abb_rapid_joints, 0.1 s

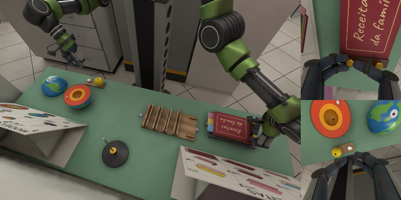R joints -2 -15 123 41 -103 103, 354 -141 146, 0 0 -100, 0 -100 0, 17, tips 0 -18 145, 12 16 146, -12 16 146. L joints 60 30 50 -28 -104 -52, 306 689 46, 7 0 -100, -99 -16 -7, 7, tips 0 12 128, 12 -14 131, -12 -10 130. Torso joints 789. Base. Camera 684 419 653, -49 -26 -83, -45 89 -1
T_ROB_R: MoveAbsJ [-1.8,-15.5,123.5,41.2,-102.7,103.2], vmax, fine, tool0;
T_ROB_R: g_MoveTo 17.3;
T_ROB_R: Set_thumb [0.0,-18.0,145.0];
T_ROB_R: Set_index [11.5,16.4,146.4];
T_ROB_R: Set_middle [-11.5,16.4,146.5];
T_ROB_L: MoveAbsJ [59.7,30.5,50.2,-27.6,-104.1,-52.0], vmax, fine, tool0;
T_ROB_L: g_MoveTo 7.2;
T_ROB_L: Set_thumb [0.0,12.3,128.1];
T_ROB_L: Set_index [11.5,-13.9,130.6];
T_ROB_L: Set_middle [-11.5,-10.1,129.7];
Set_torso [788.7];
Set_base [0.0,0.0,0.0];

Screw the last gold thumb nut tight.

T_ROB_R: MoveAbsJ [-1.8,-15.4,123.5,41.2,-102.7,103.2], vmax, fine, tool0;
T_ROB_R: g_MoveTo 17.4;
T_ROB_R: Set_index [11.5,16.6,146.3];
T_ROB_R: Set_middle [-11.5,16.6,146.8];
T_ROB_L: MoveAbsJ [59.4,30.2,50.1,-28.4,-103.1,-52.7], vmax, fine, tool0;
T_ROB_L: g_MoveTo 0.0;
T_ROB_L: Set_thumb [0.0,3.4,123.3];
T_ROB_L: Set_index [11.5,-2.2,123.6];
T_ROB_L: Set_middle [-11.5,-4.1,126.2];
Set_base [0.1,-0.1,0.0];
